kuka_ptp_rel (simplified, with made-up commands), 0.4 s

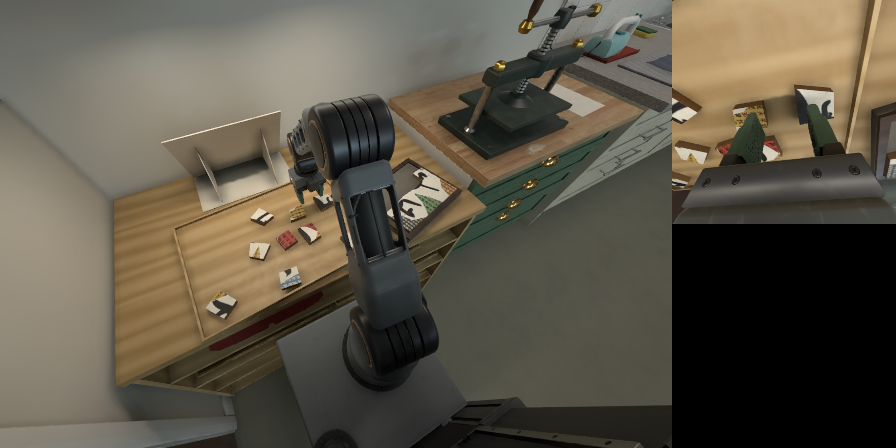R joints 6 34 99 0 48 -7, 536 -47 65, 0 0 -100, 3 -100 0, 54. Torso joints 448. Base. Head -27 54. Camera 5 133 666, 52 -27 -81, -46 -89 0

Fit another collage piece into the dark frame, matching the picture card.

PTP_REL {A1 -11.38, A2 2.60, A3 -4.62, A4 -0.35, A5 2.47, A6 -7.14}
